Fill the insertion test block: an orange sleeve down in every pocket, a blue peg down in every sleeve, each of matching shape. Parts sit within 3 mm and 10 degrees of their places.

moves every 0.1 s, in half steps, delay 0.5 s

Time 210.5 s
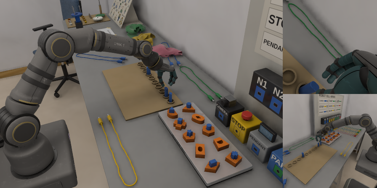C535 R518640470500600500594500534020t513523605i520556606m506556606e434567415

hold
R502500496
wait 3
R500514500
R500528500497502501500
R500538500
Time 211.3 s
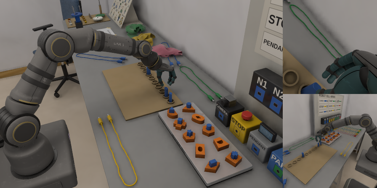C535 R518640470500600501594500535020t513523605i520556606m506556606e434567415

R502538501
R501526498500500500500
R501514498
hold
hold
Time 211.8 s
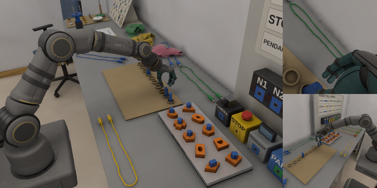C535 R518643470500600500594500534020t513523605i520556606m506556606e435569416

hold
Rt500504500i500496500m500497500
Rt500506500i500494500m500494500
Ri500493500
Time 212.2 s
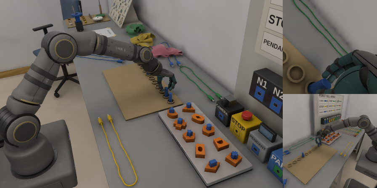C535 R518647470500600500594500534020t513523605i520556606m506556606e435570417

Rt500506500i500493500m500494500
Rt500504500i500493500m500494500
Rt500502499i500497499m500499499
Rt500507498i499496498m499498498
Rt501512496i499496497m499497497
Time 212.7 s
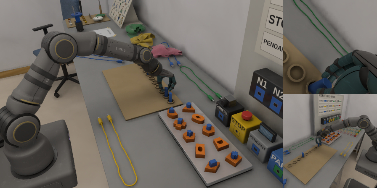C535 R518648470500600500594500534013t513527605i520552606m506552606e435570417

Rt502514496i499494498m499495498
Ri499494498m500495498
Ri499493498
Rm500494498
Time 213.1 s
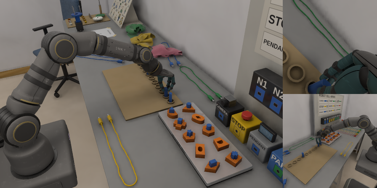C535 R518648470500600500594500534009t513527605i520548606m506549606e435570417

hold
hold
R501472498
R502444496
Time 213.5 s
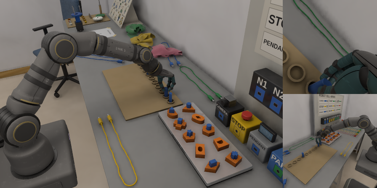C535 R518648470500600500594500534007t513529605i521548606m505549605e435570417

R504410482500504500500
R509396460500508500500
R520420418500516500500
R529456381502522501500
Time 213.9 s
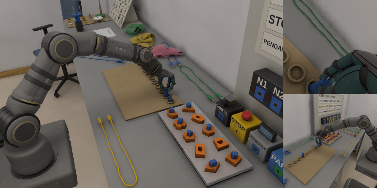C535 R518648470500600500594500534007t513529605i521548606m505549606e435570417

R537486356502528501500
R538498345502530501500
R539504343499532502500
R537504342499532502500i497492497
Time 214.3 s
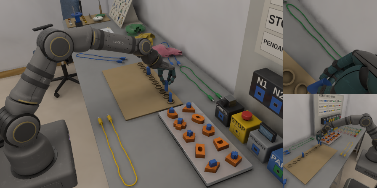C535 R519634466500600500595500531007t513529605i521548606m505549606e432564412

R537504342499532502500
R537504342500532500500
R539504343500532500500
R539504343500532500500
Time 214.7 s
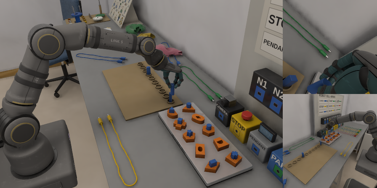C535 R524631443500600501599500516007t513529605i521548606m505549606e431560404

R538504345502532501500
R536506353500530500500
R529516381500524500500
R520528414500516500500
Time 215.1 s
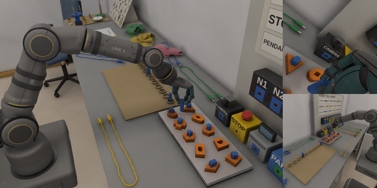C535 R531632417499600501600501498007t513529605i520548606m505549606e433558398

R510524452
R504514478500504500500
hold
hold
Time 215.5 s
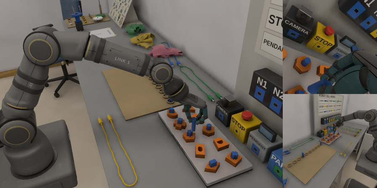C535 R537632392499600502598501480007t513529605i520548606m505549606e437560392

hold
hold
hold
hold
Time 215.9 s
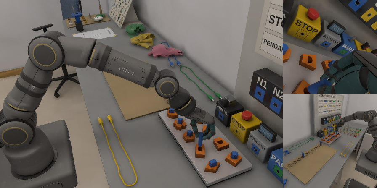C535 R539636384499600502597501475007t513529605i520548606m505549606e440561391

R501500503
hold
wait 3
R501502498
R501506498498498499500
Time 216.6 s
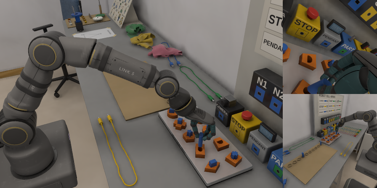C535 R539636384499600502597501475007t513529605i520548606m505549606e440561391

R501510498497496501500
R501512498496494500500
R501514498
R501514498498496499500
R500514500
R500514500
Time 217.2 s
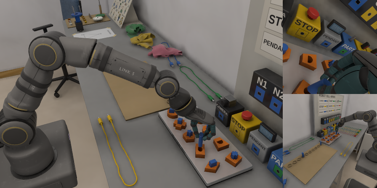C535 R539637384499600501597501476007t513529605i520548606m505549606e440562391

R500514500
R500514500
R500514500
R500514500
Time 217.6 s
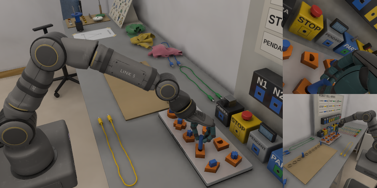C535 R539639384499600500598500478007t513529605i520548606m505549606e441562391

R500514500
R500512500
R501512498
R501512498
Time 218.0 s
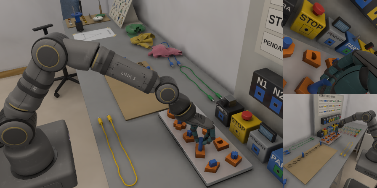C535 R539641384500600500598500478007t513529605i520548606m505549606e441563391

R501514498
R500514500
R500514500
R500514500
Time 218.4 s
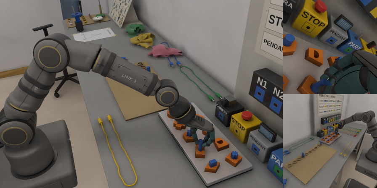C535 R539644384499600500598500478007t513529605i520548606m505549606e442563392

R500512500
hold
hold
hold
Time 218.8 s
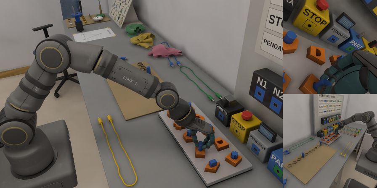C535 R539646384500600500598500478007t513529605i520548606m505549606e443564392

Rt501506498i500496499m500498499
R501498498t500499500i500499500m500499500
Ri500501500m500501500
R500494500t500499500i499502500m500502500
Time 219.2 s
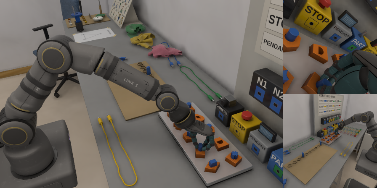C535 R539648384500600500598500478007t513529605i520548606m505549606e443564392

R500478500t500499500i499503500m500503500
R500462504500498500500t500498500i500503500m500503500
R493450532500492500500t500495500i500507500m500505500
R485452566500486500500t500496499i500505499
R476466604500478500500i500503499
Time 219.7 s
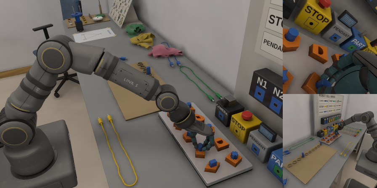C535 R539647384499600500598500478011t513527605i520550606m505550606e443564392

R471484628500472500500
R466498642500470500500
R466502646500468500500
R466504648500468500500
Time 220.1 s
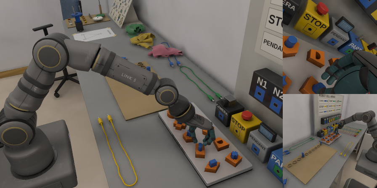C535 R538641388500600500598500482020t513523605i519555606m505555606e440562392

R465504650502468501500
R465504650502468501500t500501500
R465502650502468501500
R466502646500468500500
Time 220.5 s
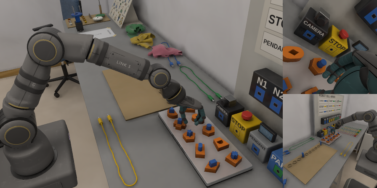C535 R533639411500600499600500498021t513522604i519556605m505556606e436560397

R466502639500468500500
R472504617500474500500
R478502591502480501500
R486502556502488501500
